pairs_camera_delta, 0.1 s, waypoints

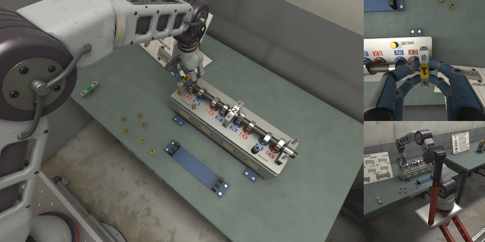R 19 -153 717, 2 42 91, -76 -59 28, 12, tips 19 -14 146, 18 14 146, -18 14 146, -18 -13 146. Base. Camera 1639, -1 -42 -91

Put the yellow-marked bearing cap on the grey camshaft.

position x=+0 y=+0 z=-1 rotation rx=-0.4 ry=-0.3 rz=-0.8 grip=-3 thumb thumb_x=+0 thumb_y=+0 thumb_z=+0 index index_x=+0 index_y=+0 index_z=+0 middle middle_x=+0 middle_y=+0 middle_z=+0 ring ring_x=+0 ring_y=+0 ring_z=+0 | base forward=+0 left=+0 turn_left=+0.0
